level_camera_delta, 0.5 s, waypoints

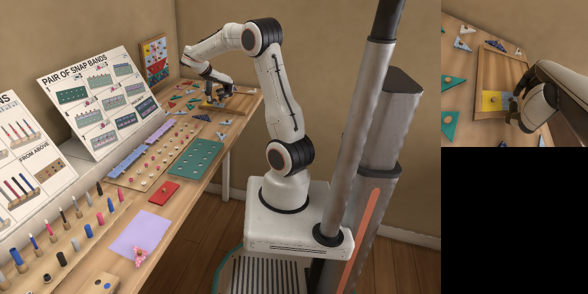R -11 604 1336, 4 100 3, 76 -5 65, 4, tips 24 48 154, 26 86 157, 9 61 103, -14 58 91, -30 56 82. Base. Camera 640, 0 54 84, 100 0 0

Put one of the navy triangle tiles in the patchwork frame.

R462483435500500500499t500501500i500500500m500501502r500499502l500500502 B500500500
